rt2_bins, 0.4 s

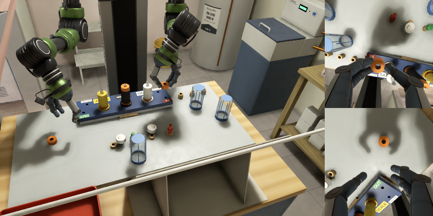R 530 -300 98, 0 0 -100, -69 -73 0, 53, tips 0 -36 145, 12 34 147, -12 34 147. L 481 70 154, 1 1 -100, 20 -98 -1, 23, tips 0 20 145, 12 -21 146, -12 -20 146. Base. Camera 1239 -172 722, -72 23 -66, 26 96 5

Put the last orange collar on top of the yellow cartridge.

0 149 92 101 128 129 110 147 128 128 128 128 128 128 128 128 128 94 96 141 128 129 100 238 128 128 128 128 128 128 128 128 128 128 128 128
